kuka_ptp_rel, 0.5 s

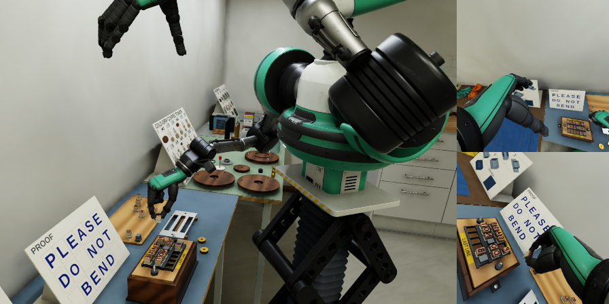R joints -16 41 -14 131 10 -54 35, 393 -185 141, 19 9 -98, 97 12 20, 3, tips 15 35 124, 16 60 125, 6 45 63, -10 43 56, -22 42 51. L joints 102 43 -56 105 83 -95 68, 453 83 596, 0 -35 -94, -100 0 0, 96, tips 15 12 123, 21 -106 124, 4 -106 125, -13 -107 122, -28 -104 102. Torso joints 348. Base. Camera 524 677 611, -34 -89 -31, -94 34 6

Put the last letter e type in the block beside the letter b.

R: PTP_REL {A1 -4.72, A2 -26.15, A3 -15.50, A4 -0.37, A5 -44.51, A6 -11.52, A7 26.94}
R: GRIP(0.0)
L: PTP_REL {A1 0.11, A2 -0.21, A3 -0.06, A4 -0.12, A5 -0.05, A6 -0.07, A7 0.07}
